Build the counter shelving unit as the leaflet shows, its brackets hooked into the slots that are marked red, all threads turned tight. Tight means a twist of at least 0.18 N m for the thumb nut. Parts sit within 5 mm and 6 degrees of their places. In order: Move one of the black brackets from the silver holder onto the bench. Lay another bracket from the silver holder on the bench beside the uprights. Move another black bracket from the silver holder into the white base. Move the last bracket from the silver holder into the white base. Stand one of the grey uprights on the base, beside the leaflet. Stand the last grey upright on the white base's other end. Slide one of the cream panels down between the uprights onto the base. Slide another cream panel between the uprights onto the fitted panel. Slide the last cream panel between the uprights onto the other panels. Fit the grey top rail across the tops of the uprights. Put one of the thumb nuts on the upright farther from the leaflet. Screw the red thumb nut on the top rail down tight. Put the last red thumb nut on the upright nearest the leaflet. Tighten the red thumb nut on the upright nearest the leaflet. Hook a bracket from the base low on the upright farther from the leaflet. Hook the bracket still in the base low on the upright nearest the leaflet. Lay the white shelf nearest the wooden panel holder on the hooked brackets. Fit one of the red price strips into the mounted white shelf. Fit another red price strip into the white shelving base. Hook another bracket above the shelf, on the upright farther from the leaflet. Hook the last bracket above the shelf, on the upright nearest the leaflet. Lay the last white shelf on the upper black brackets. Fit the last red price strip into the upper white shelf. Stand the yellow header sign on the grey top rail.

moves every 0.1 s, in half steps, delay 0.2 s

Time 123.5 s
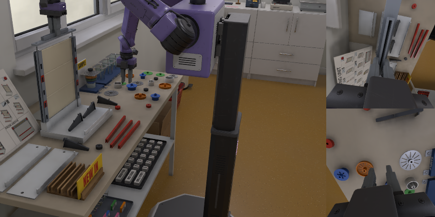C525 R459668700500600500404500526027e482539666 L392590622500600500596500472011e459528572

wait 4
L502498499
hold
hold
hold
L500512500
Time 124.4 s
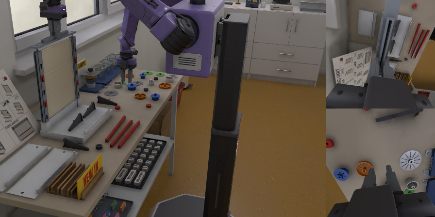C525 R458668700500600500404500526027e482539666 L392592622500600500596500472011e459528572

L498526501
L498528501
L499518502
hold
hold
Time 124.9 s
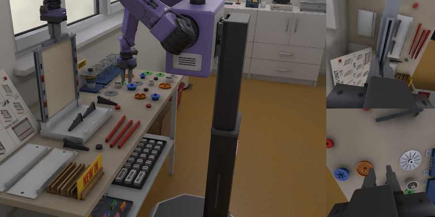C525 R458668700500600500404500526027e482539666 L392595622500600500596500472011e458529572

L500504500
hold
hold
L500504500500500500522
hold
L500502500
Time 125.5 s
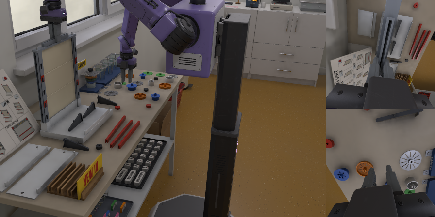C525 R459668700500600500404500526027e482539666 L392595623500600501596500472011e458529572

L500494500
L500468500
L508444500
L542438503500498500500
L580456505499494498500
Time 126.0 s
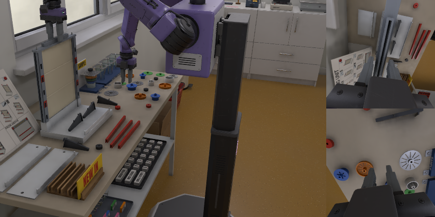C525 R458668700500600500404500526027e482539666 L392593623500600500596500472033e458529572

L599504504499488498500
L596550501500482500500
L582592498500480500500
L574612497499478498500
L570620498499478498500
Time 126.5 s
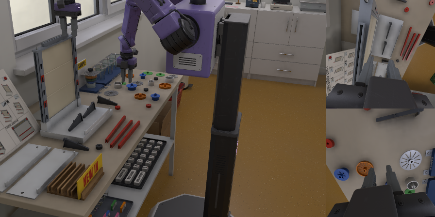C525 R459668700500600500404500526027e482539666 L408592623500600501598501480033e467517569

L568622498499478498500
L565622501500480500500
L561624502500480500500
L555628504500484500500
L549630505500488500500
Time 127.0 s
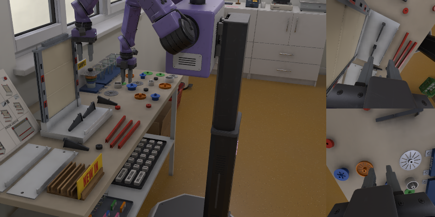C525 R459668700500600500404500526027e482539666 L423618623500600500600500496033e471516572

L543632507500490500500
L540632510500492500500
L538632510500492500500
L536626509501492502500e472574551
L525588508501494502500
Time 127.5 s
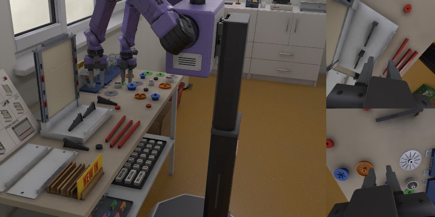C525 R459668700500600500404500526027e482539666 L433647625500600500600500505033e467525584

hold
L502510501
hold
hold
hold
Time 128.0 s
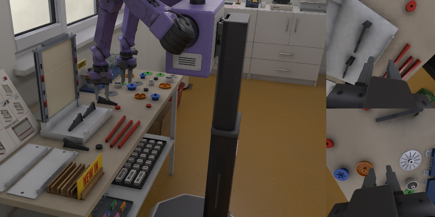C525 R458668700500600500404500526027e482539666 L437661626500600500600500508033e463535591

Re502494516
Re504490530
R500500500
hold
hold
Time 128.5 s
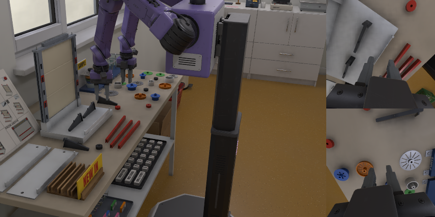C525 R459668700500600500403500526027e482538669 L437661626500600500600500508033e463535591

hold
B500500498
B500500488
B500500472
R503500503 B500500454
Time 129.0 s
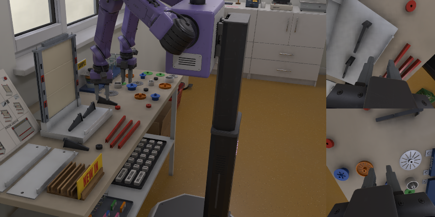C525 R459668700500600500404500527027e482538670 L437661626500600500600500508033e463535591

B500500441
L502500506 B499500434
R503500501 B499500433
B500500437
B500500446
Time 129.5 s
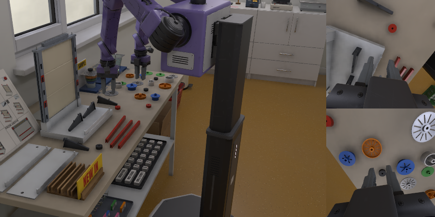C525 R479668716500600500411500545027e494538681 L443661648500600500599500488033e462535605

B500500460
L498500497 B500500477
hold
R496500498 L497500495
hold
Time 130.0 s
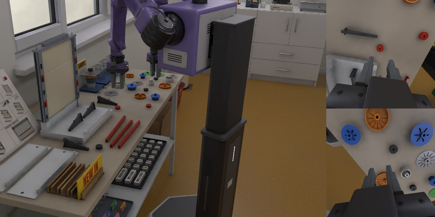C525 R496668725500600500418500558027e508537689 L450661663500600500596500473033e463535621

hold
hold
hold
E504493
E518471
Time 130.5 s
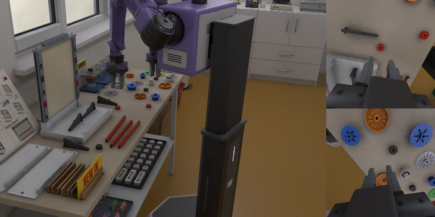C525 R495668725500600500418500558027e507538689 L450661663500600500596500474033e462535620

E536441
E551418
E553415
E541435
hold
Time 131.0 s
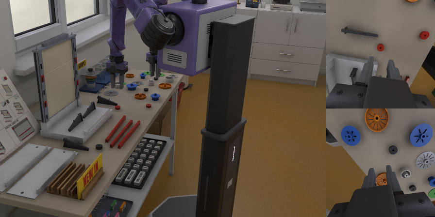C525 R495668725500600500418500558027e507538689 L450661663500600500596500474033e462535620

hold
hold
hold
hold
hold
L500502500500496500512
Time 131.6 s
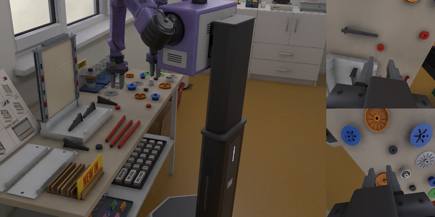C525 R495668725500600500418500558027e507538689 L450661663500600500596500474033e462535620

L500516500500472500500e495512504
L500532500500444500500e488526509
L500544500500422500500e485536512
L500546500500416500500e485538512
L501548502500414500500e485540512
L503544501499418498500e487538511
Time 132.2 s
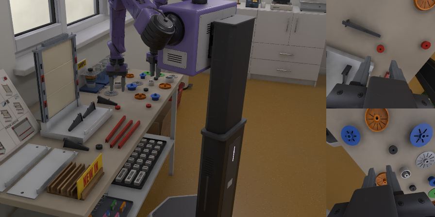C525 R495668725500600500418500558027e508538689 L450666663500600500600500500045e461538622

L503530501500442500500e492526507
Le497512503
L500504500
hold
hold
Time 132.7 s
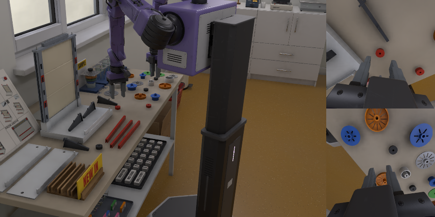C525 R495668725500600500418500558027e507538689 L450674663500600500587500549045e459545624

hold
L497526499
L495552498501500497500e481546505
L497572497e480564509
L498572501e484564508
L500560500e493554509
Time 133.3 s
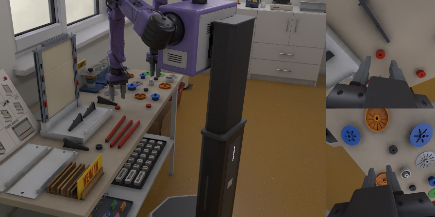C525 R495668725500600500418500558027e507538689 L450678663500600500587500549045e458549624

L500544500501500502500e496540506
L500524500
hold
hold
hold
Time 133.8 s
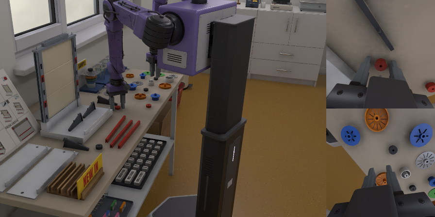C525 R495668725500600500418500558027e507538689 L449690663501600500587499549045e455560626

hold
L500502500500500500460
L500502500500500500460
L503500501500500500470
hold
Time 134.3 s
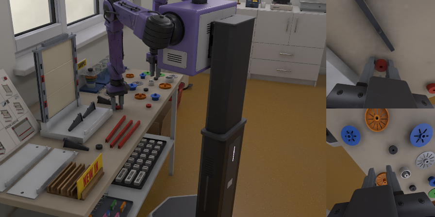C525 R495668725500600500418500558027e507538689 L449690663500600500587500549025e455560626

L503496501
L500468500
L496430500500496500500
L485390495500478500500
L475368490499456498500
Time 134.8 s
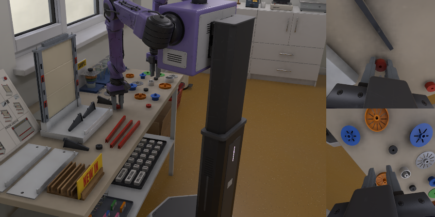C525 R495668725500600500418500558027e507538689 L449687663500600500587500549025e456559626

L467354486499440498500
L463350486499434498500
L460350485499434498500
L460350485499434498500e523406434
L458350485497432499500e527416435
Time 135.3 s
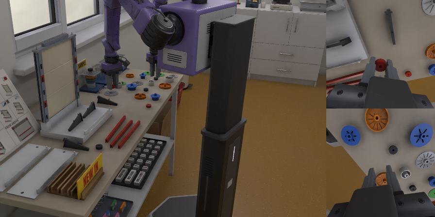C525 R495668725500600500418500558027e507538689 L443658661500600501564500577025e457536617

L457350486497432499500
L453352488497430499500
L447354490499430498500
L442356492499428498500
L437358491500426500500
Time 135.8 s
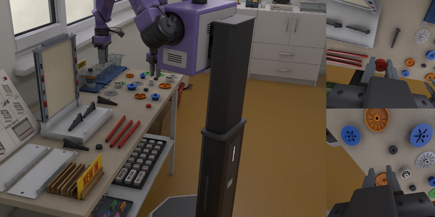C525 R495668725500600500418500558027e507538689 L434626658500600500518500598025e464517603

L433360493500424500500
L429364492500424500500
L423382492499424498500
L413406489497422499500
L402448487497418499500
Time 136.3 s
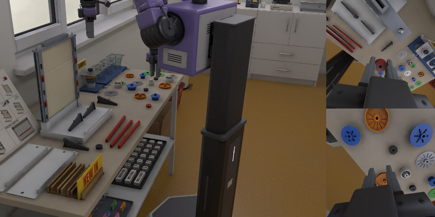C525 R495668725500600500418500558027e507538689 L420595656500600501463499593025e471510597

L397482487498420501500
L424504490501444502500
L459506494501472502500
hold
hold
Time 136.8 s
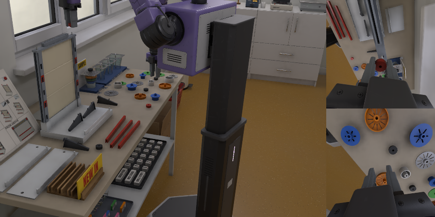C525 R495668725500600500418500558027e508538689 L401587653501600500421500561025e465515601

hold
L505508507498498501500
L507518512
L507526512
L505528507
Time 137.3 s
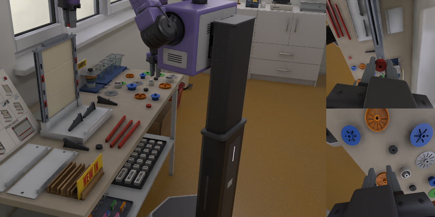C525 R495668725500600500418500558027e507538689 L401587654500600500419500559025e464516601

L503528501
L502524499
L499516498
hold
L500502500
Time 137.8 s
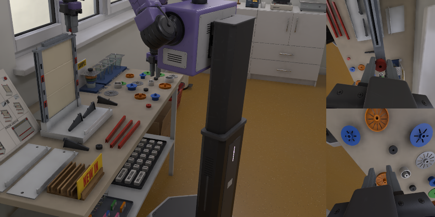C525 R495668725500600500418500558027e507538689 L401593655500600500419500559025e464517603

hold
hold
L500504500
L500510500500508500500
L500510500500546500500
L500506500500590500500e475500473
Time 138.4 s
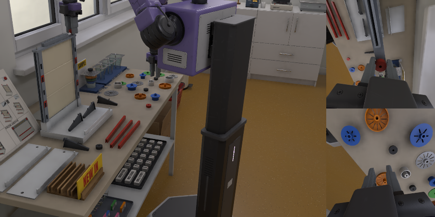C525 R495668725500600500418500558027e507538689 L401594655500600500419500559025e464517604

L502504499500624500500
L499504498500636500500
L500504500500638500500
L500504500499638498500
L500502500499638498500
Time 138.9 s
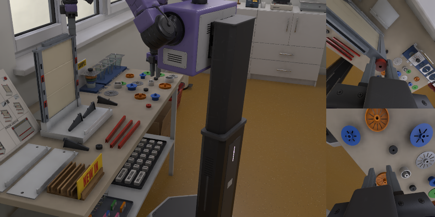C525 R495668724500600500418500558027e508538689 L401595655500600500480500598025e459517599

L500502500500640500500
L500502500500640500500e458518462
L500502500500640500500
L500502500500638500500
L498502501500638500500
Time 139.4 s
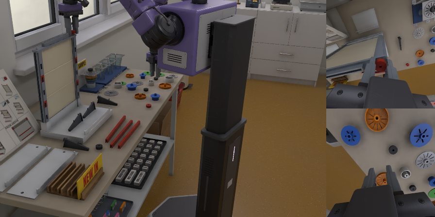C525 R495668725500600500418500558027e508538689 L401595655500600499575501566025e452520591

L500502500500638500500
L500502500500638500500
L500502500500638500500e464534473
L500502500500638500500
L498502501500638500500
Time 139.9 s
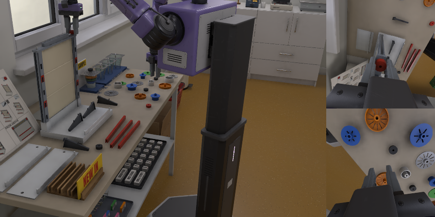C525 R495668725500600500418500558027e508538689 L401595655499600499595500468025e444525584

L500502500500638500500
L500502500500638500500
L500502500500638500500e470540481
L500502500499638498500
L500502500499636498500
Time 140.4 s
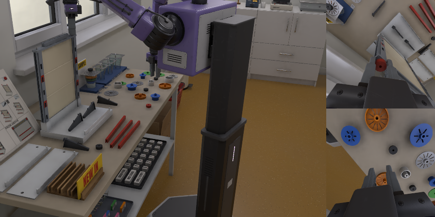C525 R495668725500600500418500558027e508538689 L401595655499600499520499402025e438532580

L500502500502620499500
L500502500502596499500
L502502499500560500500
hold
hold
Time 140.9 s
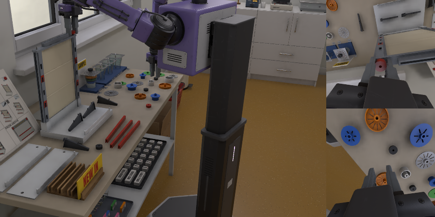C525 R495668725500600500418500558027e507538689 L401595655499600500436499423025e433539577

hold
hold
L500502500499546498500e491520499
L500502500499592498500
L500502500499618498500
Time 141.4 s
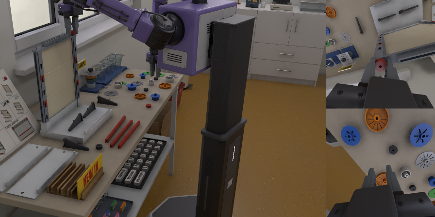C525 R495668725500600500418500558027e507538689 L401595655499600500430499429025e433540577

L500502500500614500500
L500500500500578500500
hold
hold
hold
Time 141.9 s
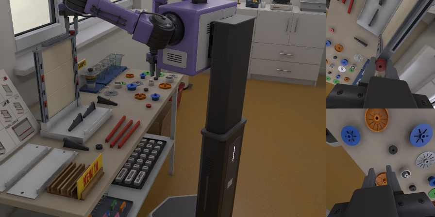C525 R495668725500600500418500558027e507538689 L401595655499600500400499493025e430545576

hold
L499500498502490499513
L499498498502472499500
L499498498502434499500e504488499
L502498499499398498500
L502500499499374498500
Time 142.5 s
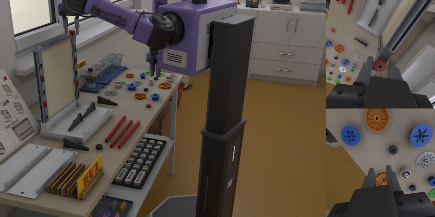C525 R495668725500600500418500558027e507538689 L401595655500600500401500490038e430545576

L500498500500364500500
L500498500500362500500e517466506
L500498500500362500500
L500500500500364500500
L500500500497364499500
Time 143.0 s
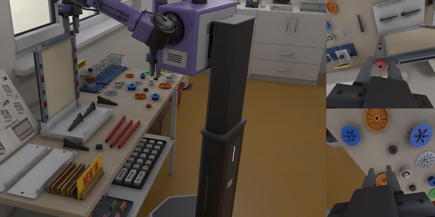C525 R495668725500600500418500558027e507538689 L401595655500600500446500416038e433539577

L500500500499362498500e523466515
L500500500500362500500
L500500500500362500500
L502498499500364500500e527468520
L502498499499364498500
